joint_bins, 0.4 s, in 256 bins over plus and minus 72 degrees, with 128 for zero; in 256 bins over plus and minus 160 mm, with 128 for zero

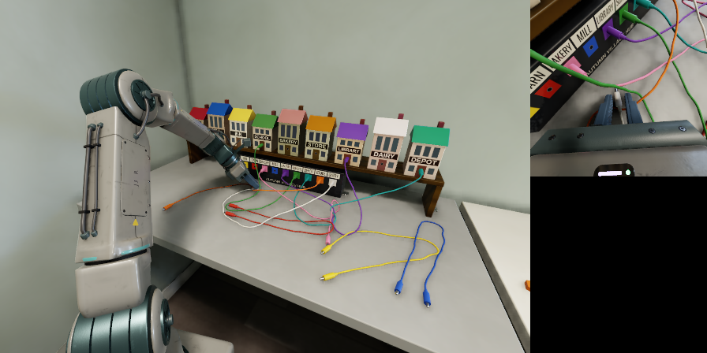R joints -30 32 -30 97 -32 43 91, 645 -51 28, 30 -57 -77, -89 -46 0, 20. Torso joints 310. Base. Camera -112 -253 430, 88 19 -43, 21 -98 1

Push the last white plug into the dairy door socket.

128 129 128 129 128 127 129 47 128 128 128 128
